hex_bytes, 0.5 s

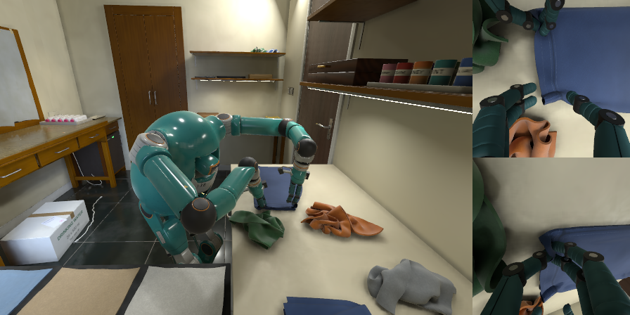R 122 525 804, 31 90 30, -13 -27 95, 0, tips 0 -4 145, 12 9 145, -12 5 147. L 243 478 802, -11 98 18, 19 -15 97, 45, tips 0 32 145, 12 -31 146, -12 -30 146. Base. Camera 1347, 0 36 93, 100 -1 0

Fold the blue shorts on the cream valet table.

800800800800800800FFF8008008008008008008008008007A084F7DD85A709C75A29800800800800800800800800800800800800
